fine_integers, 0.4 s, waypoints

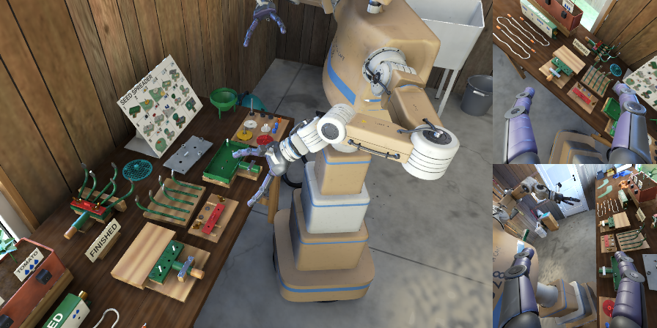R 339 -123 1351, 7 91 -40, 86 -26 -44, 126, tips 0 -74 146, 0 74 147. L 435 434 1217, 73 -6 -68, 23 -91 34, 126, tips 0 75 146, 0 -74 147. Base. Camera 454 1123 1955, -3 -71 -71, -100 5 -1
33934,-12334,135089,-18142,-9858,-7331,12610,0,-7438,14612,0,7361,14675,43460,43411,121673,26368,5218,11312,12610,0,7452,14604,0,-7408,14654,0,0,0

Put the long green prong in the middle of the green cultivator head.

33878,-12329,135109,-18128,-9862,-7332,12610,0,-7436,14613,0,7361,14675,39068,49229,105992,27575,11823,11161,12610,0,7458,14600,0,-7410,14652,-1,-1,0
